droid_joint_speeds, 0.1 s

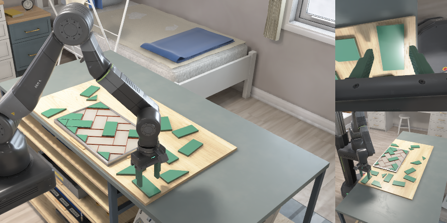R joints 43 46 90 0 45 51, 377 -381 59, 0 0 -100, -100 6 0, 62. Torso joints 457. Base. Camera -312 -1179 970, 59 62 -52, 73 -68 3

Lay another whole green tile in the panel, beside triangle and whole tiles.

[0.03, 0.14, 0.00, 0.00, -0.15, -0.03, 0.44, 0.001, 0.000, 0.000, 0.00]
